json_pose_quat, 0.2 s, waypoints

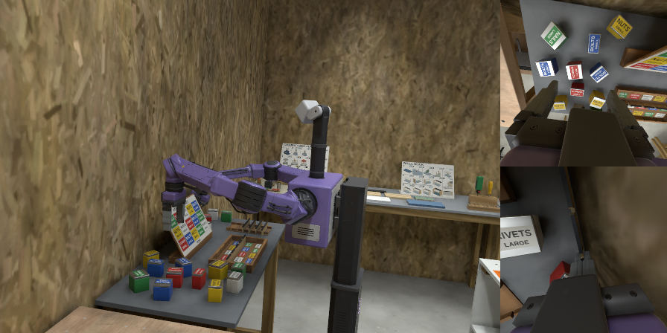R 709 -193 75, 32 4 -95, 94 12 33, 4. L 480 412 220, 0 0 -100, 6 -100 0, 94. Base. Camera -260 1718 682, 33 -93 -16, -94 -34 5
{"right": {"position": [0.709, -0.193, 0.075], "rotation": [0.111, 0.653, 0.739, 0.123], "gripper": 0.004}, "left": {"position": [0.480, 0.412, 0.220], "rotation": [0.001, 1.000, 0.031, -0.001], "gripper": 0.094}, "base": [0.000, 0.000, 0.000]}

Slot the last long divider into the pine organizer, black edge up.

{"right": {"position": [0.660, -0.260, 0.124], "rotation": [0.071, 0.658, 0.746, 0.077], "gripper": 0.000}, "left": {"position": [0.480, 0.411, 0.220], "rotation": [0.000, 1.000, 0.031, -0.002]}}
